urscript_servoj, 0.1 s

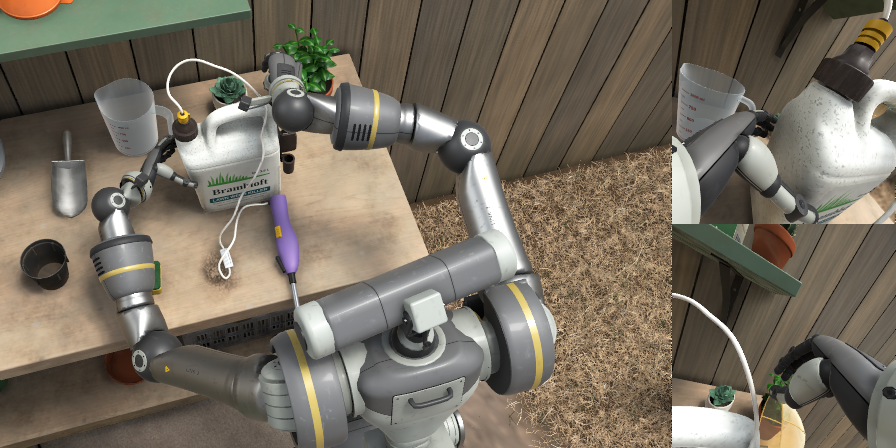R joints 125 6 -90 77 -137 82 -82, 748 85 336, 49 14 -86, 84 -34 43, 14, tips 13 26 104, 20 52 105, 6 52 105, -8 34 56, -18 32 50. L joints 57 40 -13 73 102 -62 18, 721 262 148, 0 -94 -34, -100 0 -1, 81, tips 13 21 98, 19 -105 94, 5 -102 100, -11 -99 97, -23 -92 83. Torso joints 206. Camera -242 321 1556, 46 -19 -87, -29 -96 6
servoj([2.1805, 0.1020, -1.5646, 1.3434, -2.3826, 1.4310, -1.4365]) # right
rq_move(212) # right
set_thumb([0.013, 0.026, 0.104]) # right
set_index([0.020, 0.052, 0.105]) # right
set_middle([0.006, 0.052, 0.105]) # right
set_ring([-0.008, 0.034, 0.056]) # right
set_little([-0.018, 0.032, 0.050]) # right
servoj([0.9950, 0.7034, -0.2354, 1.2712, 1.7863, -1.0745, 0.3137]) # left
rq_move(0) # left
set_thumb([0.013, 0.021, 0.098]) # left
set_index([0.019, -0.105, 0.094]) # left
set_middle([0.005, -0.102, 0.100]) # left
set_ring([-0.011, -0.099, 0.097]) # left
set_little([-0.023, -0.092, 0.083]) # left
set_torso([0.206])

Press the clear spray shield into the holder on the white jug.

servoj([2.1683, 0.1525, -1.4963, 1.3306, -2.2451, 1.3659, -1.5631]) # right
set_index([0.020, 0.053, 0.105]) # right
set_ring([-0.009, 0.033, 0.056]) # right
set_little([-0.017, 0.032, 0.050]) # right
servoj([0.9952, 0.7042, -0.2332, 1.2687, 1.7881, -1.0761, 0.3125]) # left
set_thumb([0.012, 0.012, 0.101]) # left
set_index([0.019, -0.102, 0.096]) # left
set_middle([0.004, -0.095, 0.102]) # left
set_ring([-0.011, -0.098, 0.097]) # left
set_little([-0.024, -0.094, 0.081]) # left
